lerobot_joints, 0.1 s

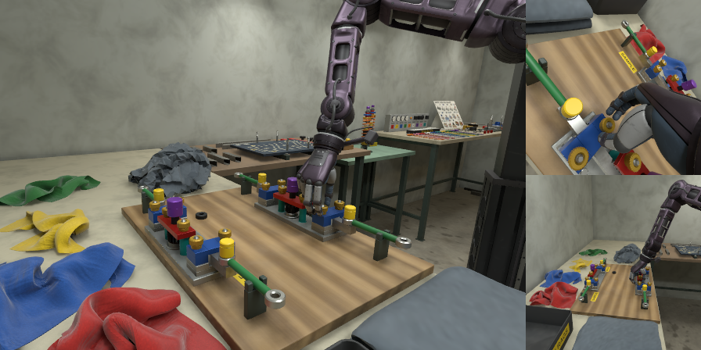R joints 9 111 -74 113 5 -10 105, 233 -483 89, -20 5 -98, 94 -27 -21, 27, tips 13 19 104, 20 59 105, 5 59 105, -9 34 53, -18 33 49. Torso joints 729. Base. Camera 877 -339 319, -89 -39 -25, -41 91 3
{"j1.pos": 8.9, "j2.pos": 110.6, "j3.pos": -73.7, "j4.pos": 112.8, "j5.pos": 5.3, "j6.pos": -10.1, "j7.pos": 105.0, "grip.pos": 34, "thumb_x.pos": 12.9, "thumb_y.pos": 19.1, "thumb_z.pos": 103.9, "index_x.pos": 19.8, "index_y.pos": 58.8, "index_z.pos": 105.1, "middle_x.pos": 5.3, "middle_y.pos": 59.4, "middle_z.pos": 105.1, "ring_x.pos": -8.5, "ring_y.pos": 34.2, "ring_z.pos": 53.2, "little_x.pos": -17.9, "little_y.pos": 32.6, "little_z.pos": 49.2, "t1.pos": 728.9, "forward.pos": 0.0, "left.pos": 0.0, "turn_left.pos": 0.0}

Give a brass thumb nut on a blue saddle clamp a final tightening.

{"j1.pos": 9.7, "j2.pos": 110.6, "j3.pos": -74.4, "j4.pos": 111.6, "j5.pos": 2.3, "j6.pos": -6.4, "j7.pos": 102.3, "grip.pos": 34, "thumb_x.pos": 13.1, "thumb_y.pos": 18.8, "thumb_z.pos": 104.0, "index_x.pos": 19.9, "index_y.pos": 58.7, "index_z.pos": 105.1, "middle_x.pos": 5.5, "middle_y.pos": 59.6, "middle_z.pos": 105.1, "ring_x.pos": -8.6, "ring_y.pos": 34.2, "ring_z.pos": 54.7, "little_x.pos": -17.5, "little_y.pos": 32.7, "little_z.pos": 49.4, "t1.pos": 728.9, "forward.pos": 0.1, "left.pos": 0.1, "turn_left.pos": 0.0}
